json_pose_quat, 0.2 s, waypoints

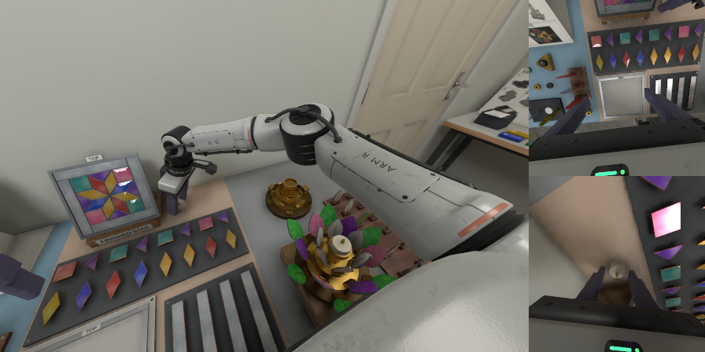R 617 51 18, 19 28 -94, -84 54 0, 55. L 350 270 219, 0 0 -100, 0 -100 0, 128. Base. Camera 145 -38 477, 67 -33 -66, -44 -90 0
{"right": {"position": [0.617, 0.051, 0.018], "rotation": [0.153, -0.472, 0.865, 0.081], "gripper": 0.055}, "left": {"position": [0.350, 0.270, 0.219], "rotation": [0.000, 1.000, 0.001, 0.000], "gripper": 0.128}, "base": [0.000, 0.000, 0.000]}

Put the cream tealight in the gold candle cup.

{"right": {"gripper": 0.031}}
